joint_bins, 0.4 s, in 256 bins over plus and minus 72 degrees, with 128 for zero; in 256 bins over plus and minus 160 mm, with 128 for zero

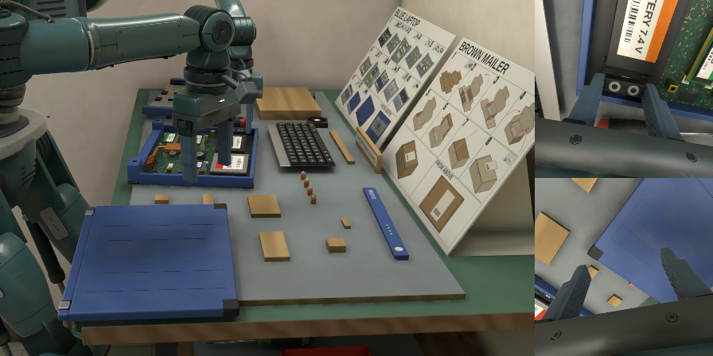R joints 83 52 -85 104 -94 90 -107, 456 -239 124, 0 0 -100, -36 -93 0, 78. L joints 98 49 -121 114 -95 65 -17, 401 217 41, 0 0 -100, -99 -16 0, 43. Torso joints 421. Base. Camera 707 -1206 506, -15 92 -37, 98 17 3

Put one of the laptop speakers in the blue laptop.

128 128 128 128 128 128 128 181 126 127 128 127 127 127 128 71 128 128 128 128
